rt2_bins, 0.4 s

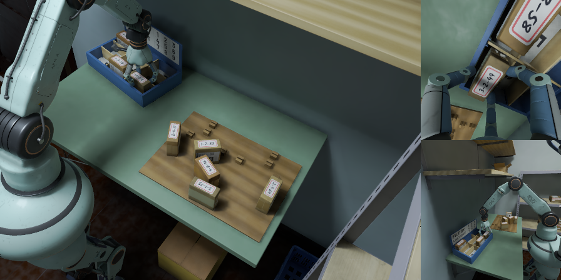R 505 51 83, -3 0 -100, 98 -19 -3, 61, tips 0 -39 147, 33 20 146, -33 20 146. Base. Camera -302 -671 1047, 57 28 -78, 53 -85 8

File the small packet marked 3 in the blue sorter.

0 122 119 161 128 128 129 144 128 128 128 128 128 128 128 128 129 128 128 128
